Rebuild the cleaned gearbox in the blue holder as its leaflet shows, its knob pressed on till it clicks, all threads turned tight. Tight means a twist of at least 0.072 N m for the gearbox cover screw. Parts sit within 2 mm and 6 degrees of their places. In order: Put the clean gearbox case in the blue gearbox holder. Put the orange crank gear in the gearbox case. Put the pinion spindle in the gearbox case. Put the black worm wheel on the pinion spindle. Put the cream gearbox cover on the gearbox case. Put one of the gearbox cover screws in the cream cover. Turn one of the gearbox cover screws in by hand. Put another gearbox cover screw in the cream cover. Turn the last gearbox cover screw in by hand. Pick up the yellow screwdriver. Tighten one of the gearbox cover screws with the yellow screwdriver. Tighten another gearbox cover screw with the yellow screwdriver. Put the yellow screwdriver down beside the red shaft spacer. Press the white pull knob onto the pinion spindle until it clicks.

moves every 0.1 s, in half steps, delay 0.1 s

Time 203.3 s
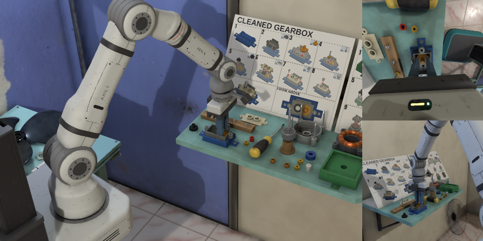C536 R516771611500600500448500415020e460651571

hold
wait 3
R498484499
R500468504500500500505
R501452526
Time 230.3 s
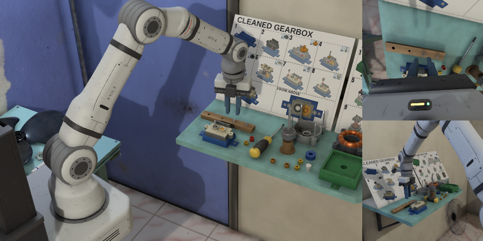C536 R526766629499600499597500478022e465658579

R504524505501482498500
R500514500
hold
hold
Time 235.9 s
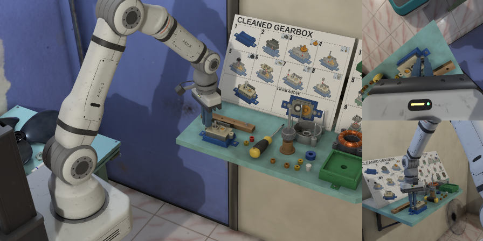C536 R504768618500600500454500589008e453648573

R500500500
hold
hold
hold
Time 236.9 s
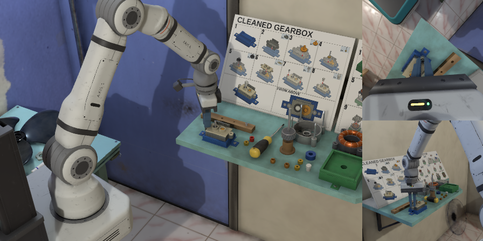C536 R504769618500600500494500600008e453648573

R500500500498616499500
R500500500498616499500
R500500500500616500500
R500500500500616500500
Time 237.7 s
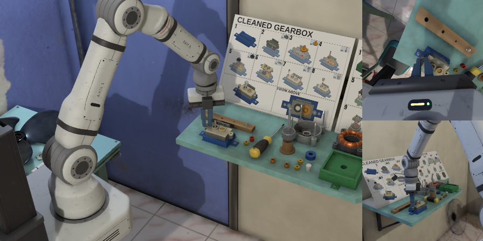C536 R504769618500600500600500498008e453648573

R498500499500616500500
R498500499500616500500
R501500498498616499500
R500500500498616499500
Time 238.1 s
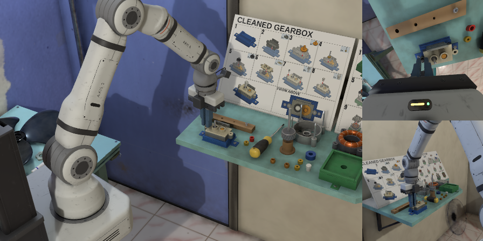C536 R504769618500600500566500425008e453648573

R500500500500616500500
R500500500500618500500
R500500500500618500500
R500500500498616499500
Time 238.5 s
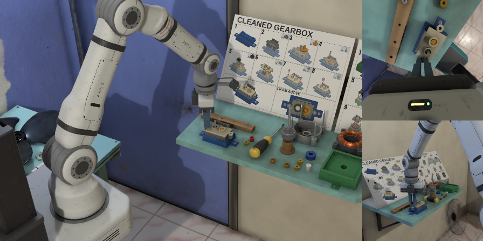C536 R504769618500600500488500401008e453648573

R500500500498616499500
R500500500500616500500
R500500500500616500500
R500500500500616500500
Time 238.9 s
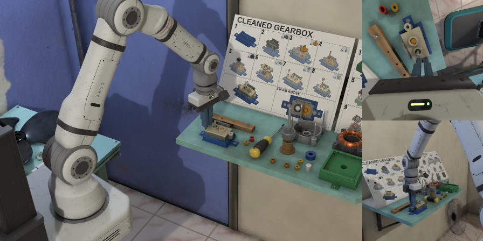C536 R504769618500600500419500442008e453648573

R500500500500616500500
R500500500500616500500
R500500500500616500500
R500500500498610499510
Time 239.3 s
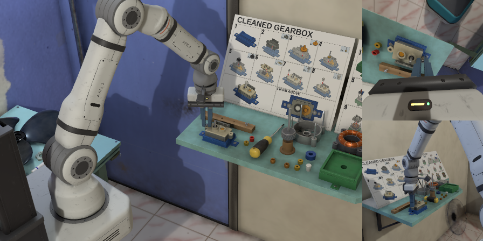C536 R504769618500600500402500520008e453648573

R500500500500572500505
R500500500500528500500
hold
hold
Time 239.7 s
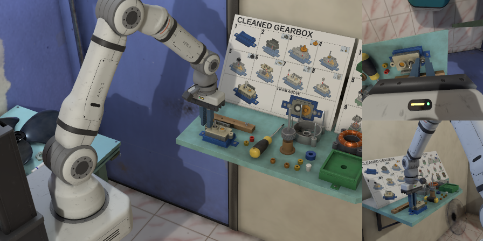C536 R504769618500600500419500559013e453648573

hold
R500500500500454500500
R500500500500408500500
R500500500500384500500
R500498500502384501500
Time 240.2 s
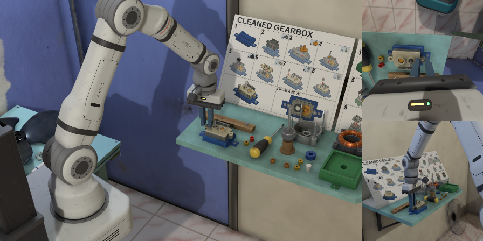C536 R504769618501600500402501521013e453648573

R500498500502384501500
R500498500500384500500
R500500500500382500500
R500500500500382500500
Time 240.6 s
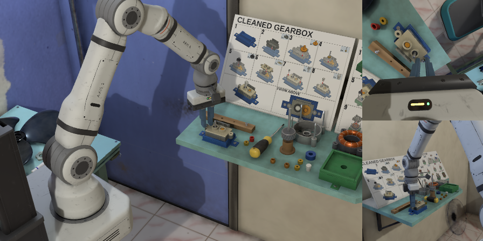C536 R504769618500600500419500442013e453648573

R501500498500384500500
R498500499500384500500
R498500499500384500500
R500500500502382501500
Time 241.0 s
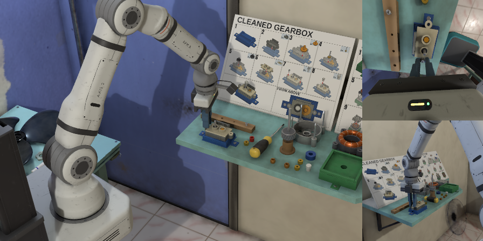C536 R504769618500600500478500402013e453648573

R500498500501382503500
R500498500500384500500
R500500500500384500500
R500500500500384500500
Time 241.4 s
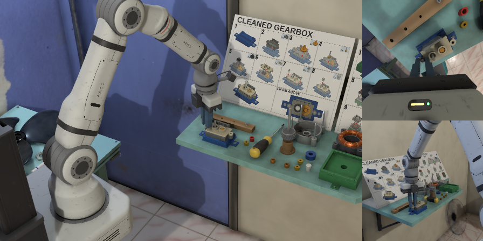C536 R504769618500600500558500418013e453648573

R500500500500384500500
R500500500500382500500
R500498500502382501500
R500500500502384501500
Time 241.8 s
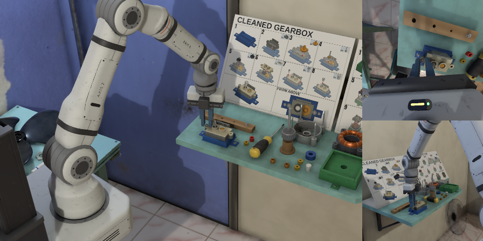C536 R504769618500600500599500488013e453648573

R501500498500384500500
R500500500500382500500
R500498500502382501500
R500498500502384501500
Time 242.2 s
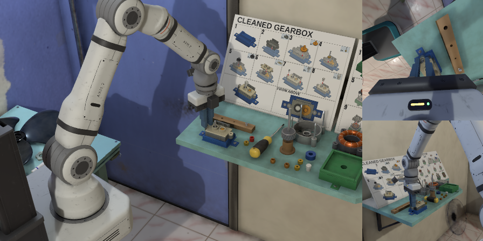C536 R504769618500600499575501566013e453648573

R500498500501384498500
R500500500501384498500
R500500500502384501500
R500500500502390501500
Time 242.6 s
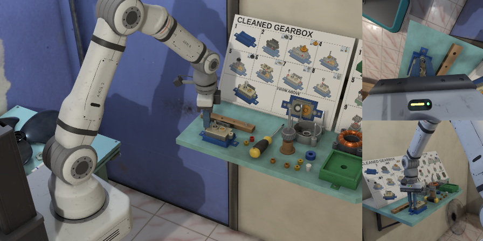C536 R504768618500600500502500600013e453648573

R500500500500430500500
R498500499500472500500
hold
R500500500500500500487
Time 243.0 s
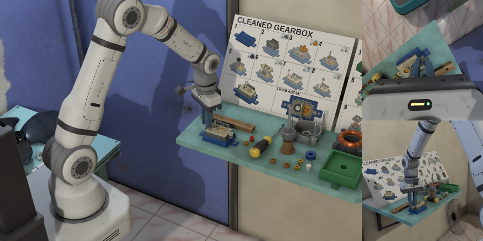C536 R504769618500600500452500588013e453648573

hold
hold
hold
hold
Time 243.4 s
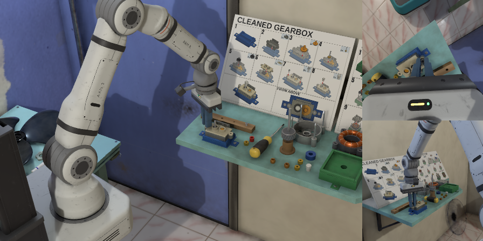C536 R504769618500600500452500588008e453648573

hold
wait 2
R500500500500546500500
R500500500500592500500
R500500500500616500500
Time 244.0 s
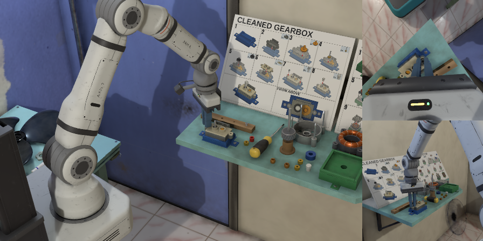C536 R504769618500600500481500598008e453648573

R500500500498616499500
R500500500498616499500
R500500500500616500500
R500500500500618500500
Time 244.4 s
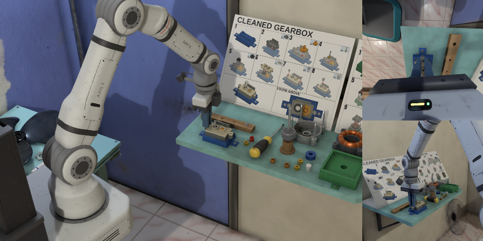C536 R504769618500600500551500586008e453648573

R500500500500618500500
R500500500498616499500
R500500500500616500500
R500500500499616502500
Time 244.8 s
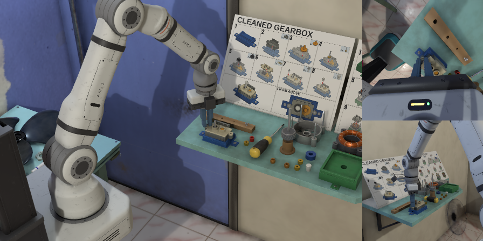C536 R504769618500600500598500520008e453648573

R500500500500618500500
R500500500498618499500
R500500500500616500500
R500500500500616500500
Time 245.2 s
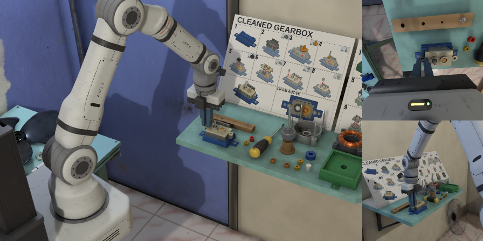C536 R504769618500600500574500433008e453648573

R500500500500618500500
R500500500500618500500
R500500500500616500500
R500500500500616500500
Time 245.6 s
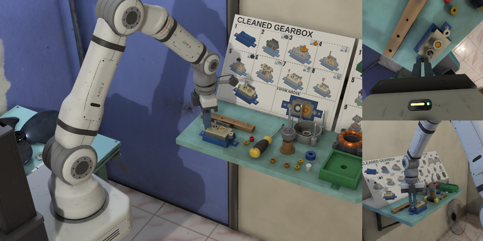C536 R504769618500600500510500400008e453648573

R500500500497616501500
R500500500499616502500
R500500500500616500500
R500500500500618500500
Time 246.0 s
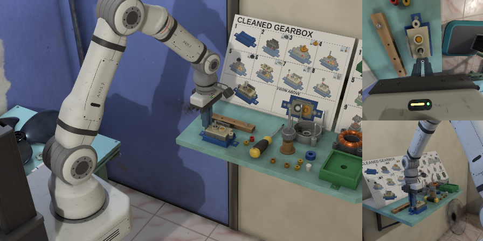C536 R504769618500600500433500426008e453648573

R500500500498618499500
R500500500498616499500
R500500500500616500500
R500500500500618500500
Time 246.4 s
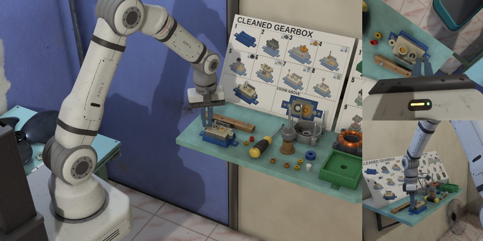C536 R504769618500600500400500500008e453648573

R500500500500610500510
R500500500500570500505
R500500500500528500500
hold
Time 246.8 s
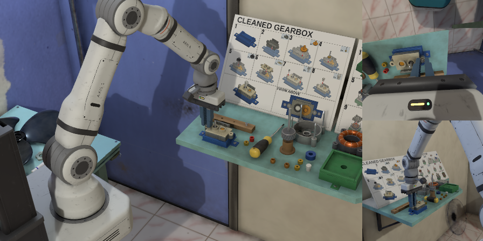C536 R504769618500600500419500558015e453648573

hold
hold
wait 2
R500498500500454500500
R500498500500408500500
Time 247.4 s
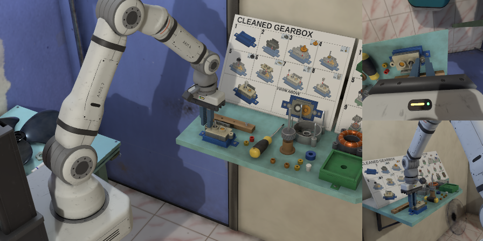C536 R504769618500600500419500559013e453648573

R500500500500384500500
R498500499500382500500
R498500499500384500500
R500498500502384501500
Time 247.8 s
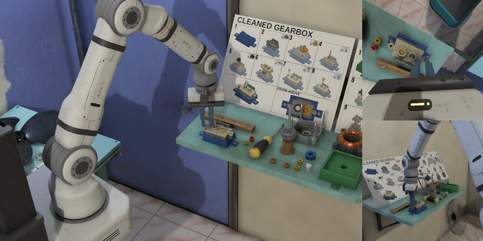C536 R504769618500600500401500490013e453648573

R500500500502384501500
R501500498500382500500
R501500498500382500500
R500500500500384500500
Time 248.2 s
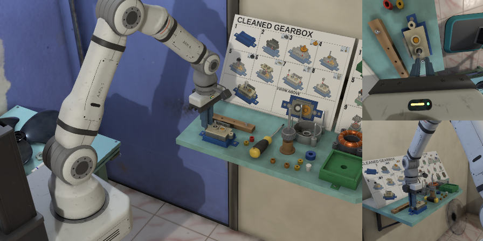C536 R504769618500600500441500419013e453648573

R500500500500384500500
R500500500500384500500
R500498500500384500500
R500500500500384500500
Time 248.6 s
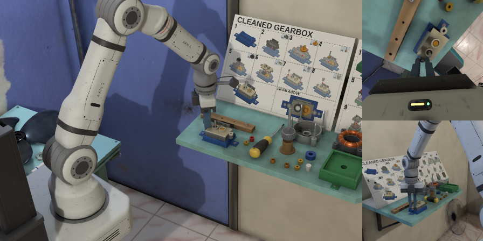C536 R504769618500600500520500402013e453648573

R498500499500382500500
R498500499499382502500
R500498500499384502500
R500500500502384501500
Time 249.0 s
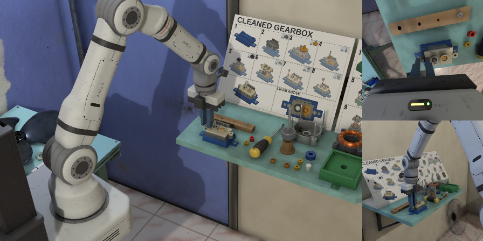C536 R504769618500600500586500449013e453648573

R500500500502382501500
R500500500500382500500
R500500500500384500500
R500500500502384501500
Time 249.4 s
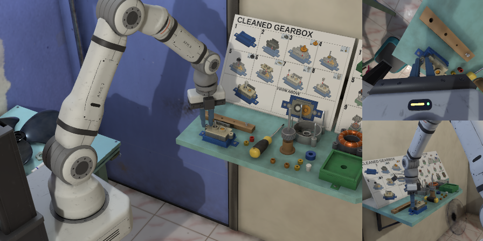C536 R504769618500600500596500530013e453648573

R501498498502384501500
R500498500503384499500
R500498500501382498500
R500500500500382500500
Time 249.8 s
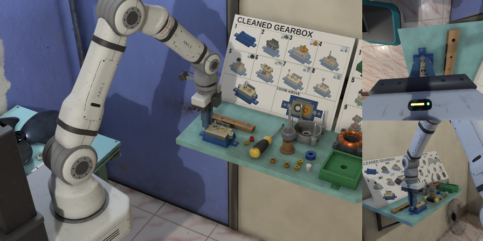C536 R504769618500600500543500590013e453648573

R500500500500384500500
R500500500502392501500
R498498499502430501500
R500500500500472500500
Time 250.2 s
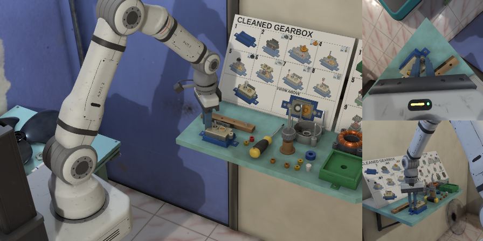C536 R504769618500600500463500593013e453648573

hold
R500500500500500500487
hold
hold
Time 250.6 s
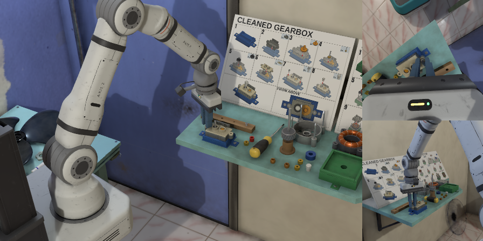C536 R504769618500600500452500588012e453648573

hold
hold
hold
R500500500500546500500
R500500500500592500500
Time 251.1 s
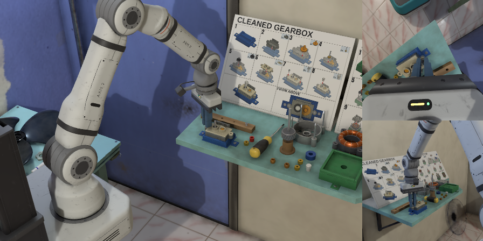C536 R504769618500600500452500588008e453648573

R500500500498616499500
R500500500498616499500
R500500500498616499500
R500500500500616500500
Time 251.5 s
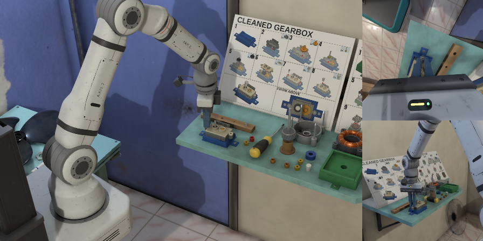C536 R504769618500600500523500597008e453648573

R500500500500618500500
R500500500500618500500
R500500500500616500500
R500500500500616500500
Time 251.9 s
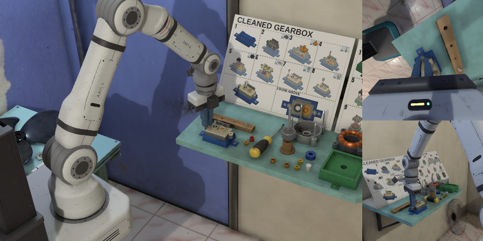C536 R504769618500600500592500539008e453648573

R500500500498616499500
R500500500497618501500
R500500500499618502500
R500500500500616500500
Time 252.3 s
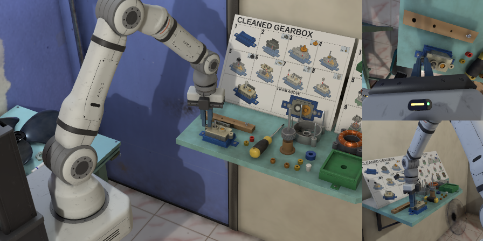C536 R504769618500600500595500468008e453648573

R500500500500616500500
R500500500500616500500
R500500500498618499500
R500500500498618499500
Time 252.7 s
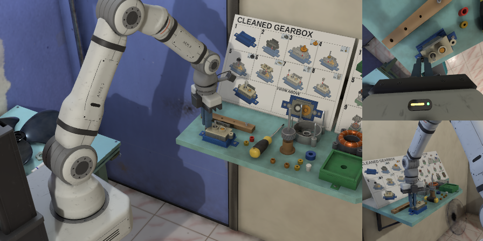C536 R504769618500600500530500405008e453648573

R500500500500616500500
R500500500500616500500
R500500500498616499500
R500500500498616499500
